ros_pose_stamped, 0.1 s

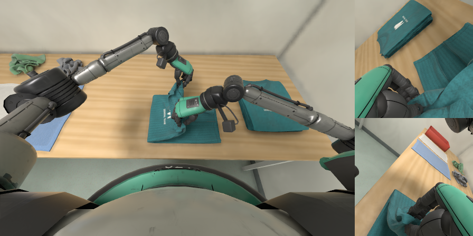R 301 -16 945, 0 14 -99, 1 99 14, 4, tips 14 34 125, 21 53 126, 4 53 126, -13 48 121, -27 49 109. L 507 -21 945, 1 9 -100, 0 100 9, 1, tips 15 -37 125, 21 -53 126, 3 -52 125, -13 -47 122, -27 -49 109. Base. Head 0 57. Camera 93 0 1356, 49 0 -87, 0 -100 0
right_pose: {position: {x: 0.3011, y: -0.0161, z: 0.9448}, orientation: {x: -0.006, y: -0.998, z: -0.070, w: 0.001}}
right_gripper: {position: 0.0045}
right_thumb: {thumb_x: 0.0135, thumb_y: 0.0336, thumb_z: 0.1249}
right_index: {index_x: 0.0213, index_y: 0.0531, index_z: 0.1264}
right_middle: {middle_x: 0.0036, middle_y: 0.0532, middle_z: 0.1264}
right_ring: {ring_x: -0.0129, ring_y: 0.0476, ring_z: 0.1213}
right_little: {little_x: -0.0272, little_y: 0.0492, little_z: 0.1094}
left_pose: {position: {x: 0.5067, y: -0.0210, z: 0.9451}, orientation: {x: 0.001, y: 0.999, z: 0.045, w: 0.003}}
left_gripper: {position: 0.0006}
left_thumb: {thumb_x: 0.0151, thumb_y: -0.0372, thumb_z: 0.1253}
left_index: {index_x: 0.0209, index_y: -0.0531, index_z: 0.1258}
left_middle: {middle_x: 0.0035, middle_y: -0.0524, middle_z: 0.1250}
left_ring: {ring_x: -0.0130, ring_y: -0.0470, ring_z: 0.1219}
left_little: {little_x: -0.0272, little_y: -0.0488, little_z: 0.1088}
base: {forward: 0.0000, left: 0.0000, turn_left: 0.000}
head: {pan: 0.001, tilt: 1.000}

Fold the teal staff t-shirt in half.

right_pose: {position: {x: 0.3003, y: -0.0404, z: 0.9236}, orientation: {x: -0.006, y: -0.996, z: -0.092, w: 0.002}}
right_gripper: {position: 0.0000}
right_thumb: {thumb_x: 0.0158, thumb_y: 0.0488, thumb_z: 0.1205}
right_index: {index_x: 0.0202, index_y: 0.0427, index_z: 0.1225}
right_middle: {middle_x: 0.0039, middle_y: 0.0478, middle_z: 0.1241}
right_ring: {ring_x: -0.0128, ring_y: 0.0476, ring_z: 0.1216}
right_little: {little_x: -0.0276, little_y: 0.0496, little_z: 0.1094}
left_pose: {position: {x: 0.5060, y: -0.0456, z: 0.9238}, orientation: {x: 0.001, y: 0.998, z: 0.058, w: 0.007}}
left_gripper: {position: 0.0000}
left_thumb: {thumb_x: 0.0163, thumb_y: -0.0536, thumb_z: 0.1198}
left_index: {index_x: 0.0203, index_y: -0.0449, index_z: 0.1228}
left_middle: {middle_x: 0.0039, middle_y: -0.0488, middle_z: 0.1234}
left_ring: {ring_x: -0.0130, ring_y: -0.0470, ring_z: 0.1220}
left_little: {little_x: -0.0271, little_y: -0.0488, little_z: 0.1088}
